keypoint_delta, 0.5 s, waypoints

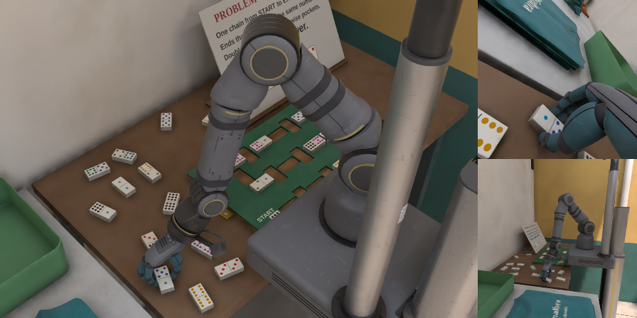R -148 1003 680, 0 100 0, -93 0 -36, 25, tips 13 21 104, 18 58 105, 4 59 105. Base. Camera 1017, 0 70 71, 100 0 0

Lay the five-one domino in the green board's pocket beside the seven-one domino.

R500500500484500493517500506t501516495i499488497m500492498 B500500500
